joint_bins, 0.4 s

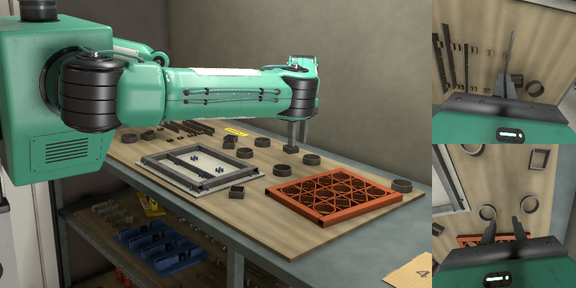R joints 85 9 -88 58 -95 88 -49, 730 -31 961, -1 0 -100, 99 13 -1, 36. L joints 90 71 -102 108 -94 78 -46, 526 420 934, 0 0 -100, -99 -12 0, 4. Torso joints 662. Base. Camera -190 -1064 1422, 50 80 -33, 85 -53 1

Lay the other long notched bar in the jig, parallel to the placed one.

128 128 128 128 128 128 128 83 133 117 127 138 129 132 148 1 129 128 128 128
